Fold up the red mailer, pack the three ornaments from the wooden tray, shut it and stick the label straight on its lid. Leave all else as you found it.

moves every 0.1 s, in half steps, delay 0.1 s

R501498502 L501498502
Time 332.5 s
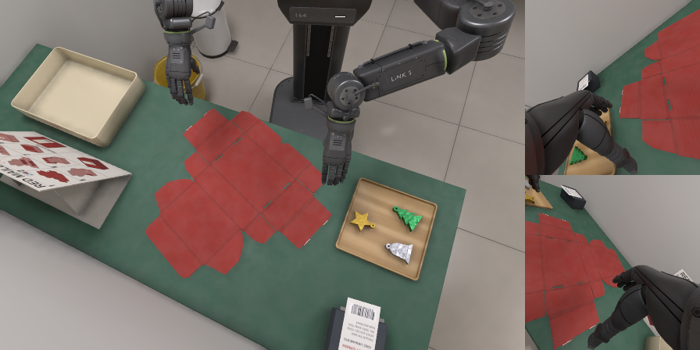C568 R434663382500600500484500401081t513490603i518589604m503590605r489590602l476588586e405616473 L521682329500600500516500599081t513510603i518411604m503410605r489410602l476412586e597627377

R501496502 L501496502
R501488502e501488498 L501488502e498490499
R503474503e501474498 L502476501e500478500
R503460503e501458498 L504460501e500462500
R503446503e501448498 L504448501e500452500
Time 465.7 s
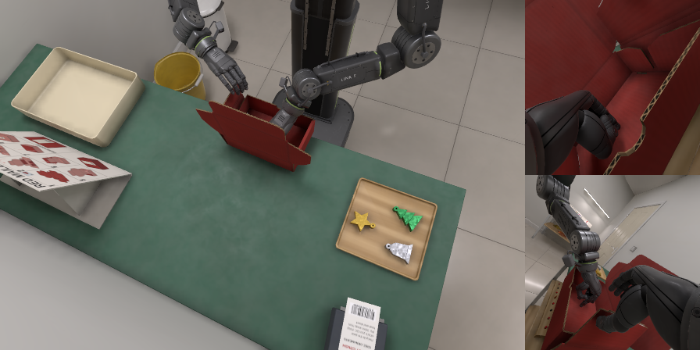C568 R464676390532588464558452434044t512511605i518568605m503568605r490568602l477570592e419643491 L486712365489599490572515568000t518463568i514458605m505464562r492466555l481468550e581661401

R493502504
R462508516
R438514528
R426520535t501501500
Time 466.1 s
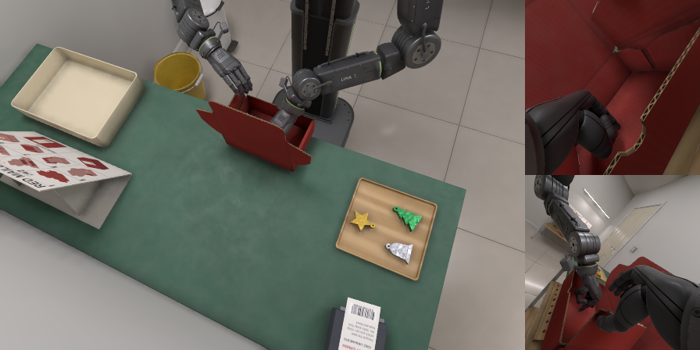C568 R465676389532587463558451435043t512512604i518568605m503568605r490568602l477570592e419643490 L486712365489599490572515568000t518463568i514458605m505464562r492466555l481468550e581661401

R421530536
R421540536t501500500e507484535
R424550533e521500529
R426554533
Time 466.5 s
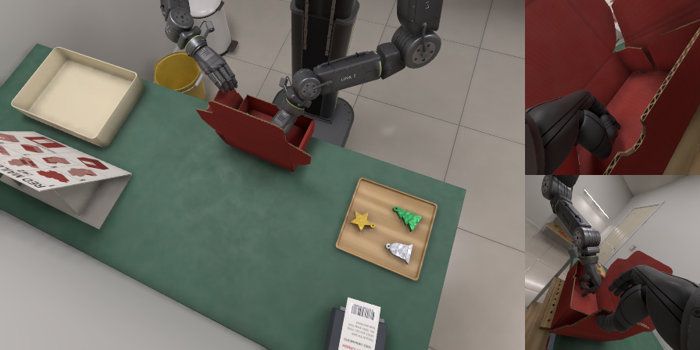C568 R454680395532587463558451435043t513512604i518568605m503568605r490568602l477570592e417637496 L486712365489599490572515568000t518463568i514458605m505464562r492466555l481468550e581661401

R421542538501500502500t500499500
R411522544505500504500
R397500550507500506500
R392484551509500507500
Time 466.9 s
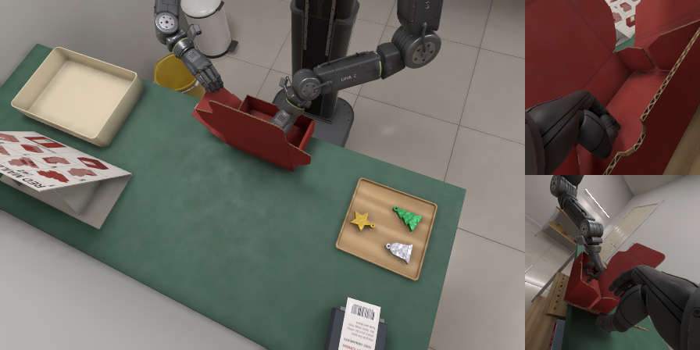C568 R441687401532588464558452435043t513512604i518568605m503568605r490568602l477570592e420637500 L486712365489599490572515568000t518463568i514458605m505464562r492466555l481468550e581661401

R416482539
R450488521
hold
hold
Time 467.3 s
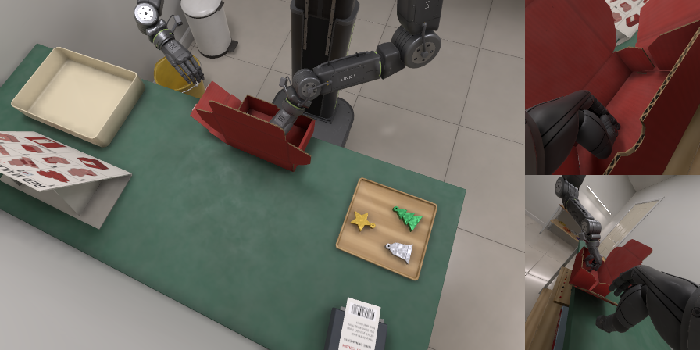C568 R427685408530589466559455433044t513511604i518568605m503568605r490568602l477570592e417631503 L486712365489599490572515568000t518463568i514458605m505464562r492466555l481468550e581661401

hold
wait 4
R499502496
hold
hold
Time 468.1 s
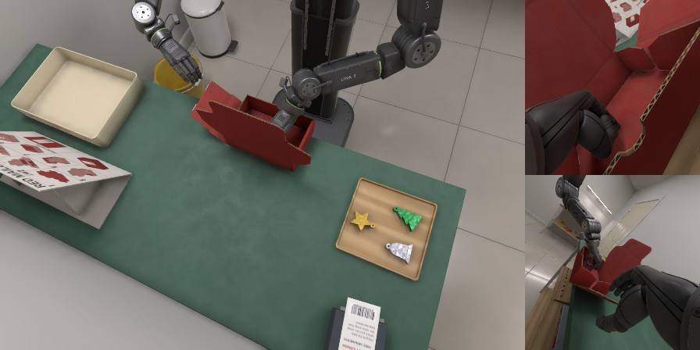C568 R426684409529590467560456433044t513511604i518568605m503568605r490568602l477570592e417631503 L486712365489599490572515568000t518463568i514458605m505464562r492466555l481468550e581661401

hold
R473530476498494499500t500497500i500502500m500502500r500502500l500502500
R448558456497486497500t500495500i500504500m500505500r500504500l500504500
R437580443497482497500m500504500
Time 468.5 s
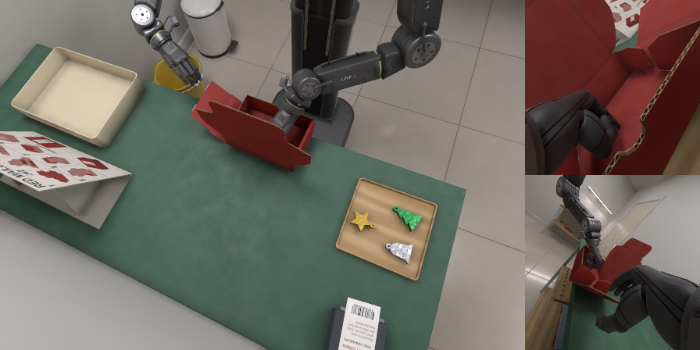C568 R425687407530590467560455434046t513510604i518569605m503568605r490569602l477571592e416632502 L486712365489599490572515568000t518463568i514458605m505464562r492466555l481468550e581661401

R446586441497480497500
R473578447499482498500
R503564453499482498500 Li498487502
R533538455497478497500 Li498487502
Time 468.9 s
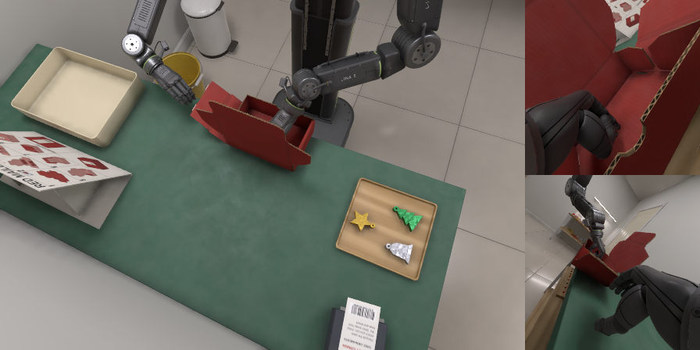C568 R417700399536588469566452442052t513507604i518572605m503572605r490572602l477574592e416642485 L486712365489599490572515568000t518463568i514459605m505464562r492466555l481468550e581661401

R554510455495476496500e497514443
R555482459495476495500e484496460
R547460465497478495500e476484473
R541446472497480495500e472478482
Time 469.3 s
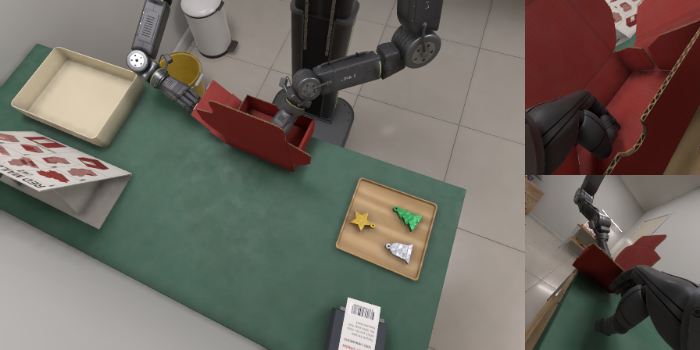C568 R424701392542586471571449452052t513507604i518572605m503572605r490572602l477574592e416646475 L486712365489599490572515568000t518463568i514459605m505464562r492466555l481468550e581661401

R541442474499482496500e471476486
R545446473501486498500e475480491
R552452471500492500500e485486494
R556458472501496502500 Li498487502
